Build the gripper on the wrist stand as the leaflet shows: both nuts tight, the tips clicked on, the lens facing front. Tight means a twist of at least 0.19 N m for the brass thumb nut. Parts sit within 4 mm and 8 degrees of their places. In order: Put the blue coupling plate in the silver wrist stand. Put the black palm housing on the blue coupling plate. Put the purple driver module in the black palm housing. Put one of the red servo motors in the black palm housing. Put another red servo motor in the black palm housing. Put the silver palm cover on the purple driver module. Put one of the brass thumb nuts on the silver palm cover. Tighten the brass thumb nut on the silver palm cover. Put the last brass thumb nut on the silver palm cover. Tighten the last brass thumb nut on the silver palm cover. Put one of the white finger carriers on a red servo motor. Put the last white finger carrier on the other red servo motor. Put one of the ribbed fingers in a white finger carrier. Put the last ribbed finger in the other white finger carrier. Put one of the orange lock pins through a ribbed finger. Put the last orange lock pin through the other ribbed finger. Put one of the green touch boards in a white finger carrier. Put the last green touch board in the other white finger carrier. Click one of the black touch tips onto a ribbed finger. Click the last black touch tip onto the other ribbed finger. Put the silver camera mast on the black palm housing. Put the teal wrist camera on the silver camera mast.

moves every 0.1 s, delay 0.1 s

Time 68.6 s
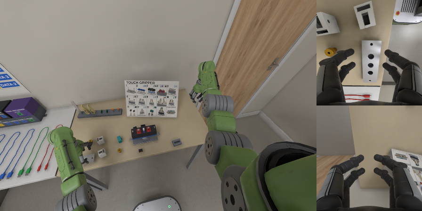C548 R572654404500600500402500479022t518481646i518519647m482519646r482481646e560588327 L389689316500600500522500402070t518543646i518457646m482457646r482543646e434631253

L501517494t500495500i500507500m500507500r500493500
L501520495t500498500i500502500m500502500r500498500
L500518497t500495500i500507500m500507500r500493500
L499512499t500486498i500519497m500519497r500481497
L500506499t500496500i500504500m500504500r500496500
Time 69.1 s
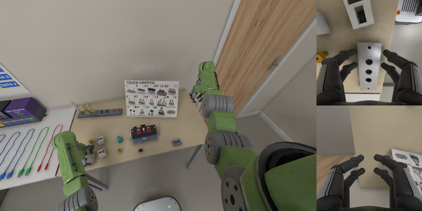C548 R572654404500600501402501479022t518481646i518519647m482519646r482481646e560588326 L389698314500600500522500402057t518537646i518464646m482464646r482536646e435633252

R500499498 Lt500498500i500503500m500503500r500496500
L501502498t500487498i500518497m500518497r500481496
Lt500477494i500532490m500532490r500467490
Lt500474492i500538486m500538486r500462486
Lt500477493i500534488m500534488r500466488
L500500499t500479494i500531490m500531490r500469490
L500495499t500481495i500528492m500528492r500472492
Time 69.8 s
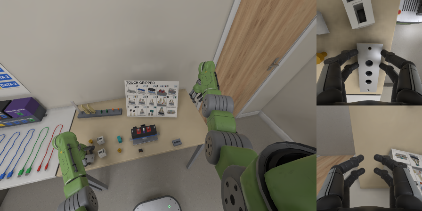C548 R572654404500600501402501479022t518481646i518519647m482519646r482481646e560588327 L389699315500600500522500402049t518533646i518467646m482467646r482533646e435634252

L500490499t500483495i500527492m500527492r500473492
L500487499t500483496i500526493m500526493r500474493
L500487499t500484496i500525493m500525493r500475493
L500491498
hold
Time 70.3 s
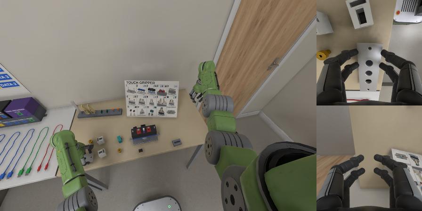C548 R572654404500600501402501479022t518481646i518519647m482519646r482481646e560588326 L389694314500600500522500402050t518533646i518467646m482467646r482533646e435633252

hold
hold
L503487501500504500500
L509476504500510500500
L520472509500522500500
L531474514500533500500
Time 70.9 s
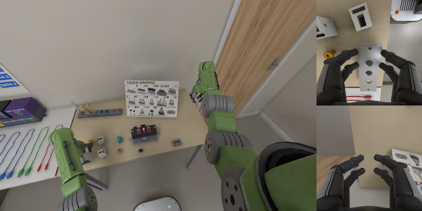C548 R572654404501600501402501479022t518481646i518519647m482519646r482481646e560588326 L391688315500600500515500401050t518533646i518467646m482467646r482533646e436631252

L536477517500539500500
L538482518500541499500
L538486519500542499500
L537488519500542499500
L536488518500541499500
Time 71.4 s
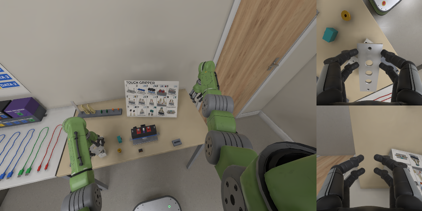C548 R572654404500600501402501479022t518481646i518519647m482519646r482481646e560588327 L409678324500600500447500415050t518533646i518467646m482467646r482533646e440629255

L537489517500541499500
L537489517501541500500
L537489517501540500500
L537489517501540499500
L536489517500541499500
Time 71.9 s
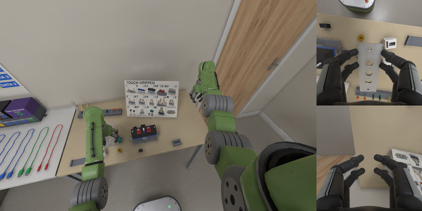C548 R572654404500600501402501479022t518481646i518519647m482519646r482481646e560588326 L430672335500600500403500476050t518533646i518467646m482467646r482533646e445627261

L536489517501541499500
L536489517501540499500
L536489517501540499500
L536489517501540499500
L537491517501540499500
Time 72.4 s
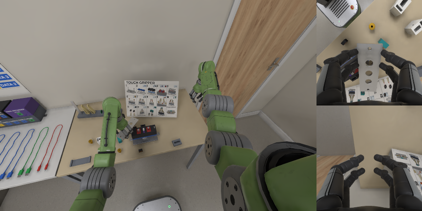C548 R572654404500600501402501479022t518481646i518519647m482519646r482481646e560588326 L450667344501600499414501551050t518533646i518467646m482467646r482533646e450624270

L536493517502540499500
L535497516502539499500
L531503514501536499500
L519513508501522499500
L505519502
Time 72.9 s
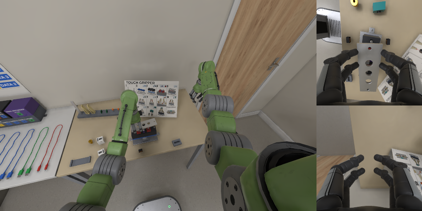C548 R572654404500600501402501479022t518481646i518519647m482519646r482481646e560588326 L469665354502600499471501596050t518533646i518467646m482467646r482533646e458622280

L498514498
hold
L499499498501500500500
Le500508502
hold
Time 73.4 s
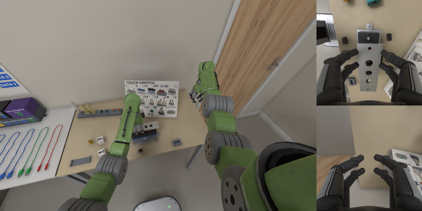C548 R572654403500600501402501479022t518481646i518519647m482519646r482481646e560588326 L471671355502600500477501597050t518533646i518467646m482467646r482533646e459624280

hold
hold
hold
hold
L498498497
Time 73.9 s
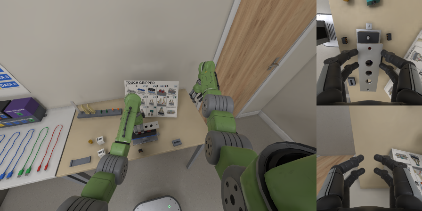C548 R572654403500600501402500479022t518481646i518519647m482519646r482481646e560588326 L471671355502600500477500597050t518533646i518467646m482467646r482533646e458625280

hold
hold
hold
L495500496
L490501494
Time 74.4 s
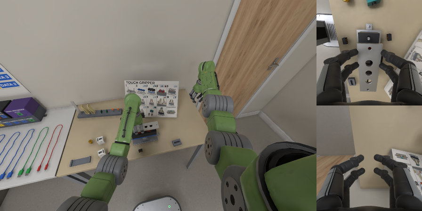C548 R572654403500600501402500479022t518481646i518519647m482519646r482481646e560588326 L470671355502600500477500597050t518533646i518467646m482467646r482533646e458626280

L489501494
L490501495
L494501497
L498502498
L499502499
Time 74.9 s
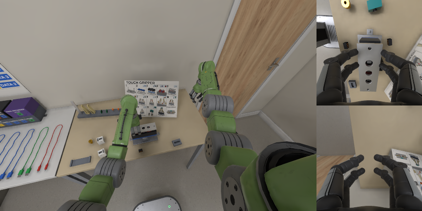C548 R572654404500600501402501479022t518481646i518519647m482519646r482481646e560588326 L466672353502600500477500597050t518533646i518467646m482467646r482533646e457627278

L499502499
hold
hold
L499499498
hold
L500499498
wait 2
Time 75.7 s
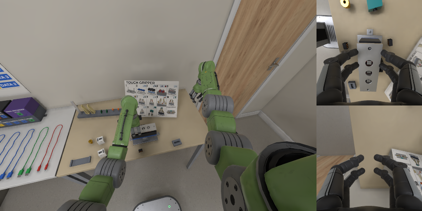C548 R572654404500600501402501479022t518481646i518519647m482519646r482481646e560588326 L466674353502600500477500597050t518533646i518467646m482467646r482533646e457628277

L500499499
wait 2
L500503499
L500507499
L500509498
L500508498
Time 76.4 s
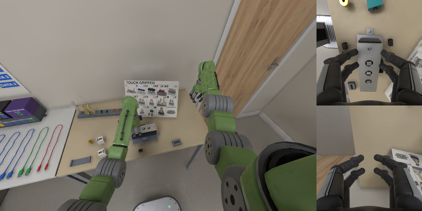C548 R572654404500600501402501479022t518481646i518519647m482519646r482481646e560588326 L467675353502600500477501597050t518533646i518467646m482467646r482533646e457628278

L499504498
L500501498
hold
hold
Lt500492498i500513497m500513497r500487497
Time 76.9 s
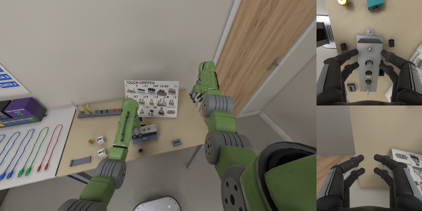C548 R572654404500600501402501479022t518481646i518519647m482519646r482481646e560588326 L467678353501600500477500597050t518533646i518467646m482467646r482533646e457629277

Lt500499500i500500501m500500501r500499500
Lt500501500i500499500m500499500r500501500
L500500499t500501500i500499500m500499500r500501500
Lt500502500i500498500m500498500r500501500
Lt500502500i500498500m500498500r500502500
Lt500505500i500494500m500494500r500505500
Lr500505500
L498499498
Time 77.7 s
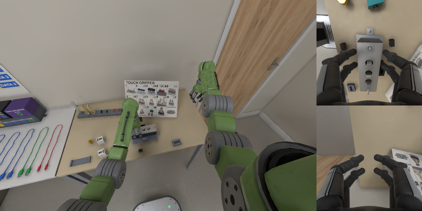C548 R572654404500600501402500479022t518481646i518519647m482519646r482481646e560588326 L467678353502600500477500597062t518539646i518462647m482461647r482539646e457629277

hold
hold
hold
L499488499
L497478498500496500500t500497500i500503500m500503500r500497500e499495504
L485477497500484500500t500491500i500508500m500508500r500492500e495495504
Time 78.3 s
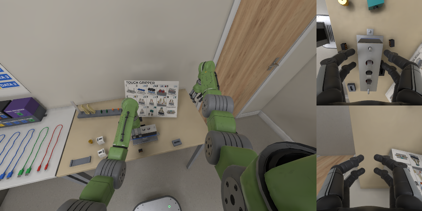C548 R572654404500600501402500479022t518481646i518519647m482519646r482481646e560588326 L467676353502600500477500597066t518541646i518459647m482459647r482541646e457628277

Re500500503 L474482495499471500500t500488500i500512500m500512500r500488500e490495503
L468489495499464501500t500496500i500504500m500504500r500496500
L466496494498461501500t500493499i500511498m500511498r500489498
L466501494499461501500t500498500i500502500m500502500r500498500
L466503494499461502500t500497499i500505499m500505499r500495499
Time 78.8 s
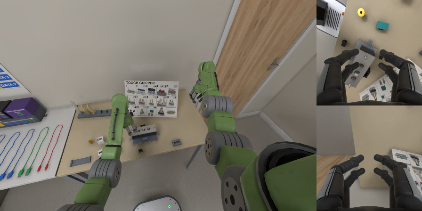C548 R572654404500600501402501479022t518481646i518519647m482519646r482481646e560589326 L454669351501600500431501573045t518530646i518469646m482469646r482530646e452627277

L466505494499461502500t500487497i500518495m500518495r500482495
L467505494499461502500t500499500i500503500m500503500r500497500
L467506494500461502500t500492499i500512498m500512498r500489498
L466506494500461502500t500506502i500491503m500491503r500509503
L466506494500461502500
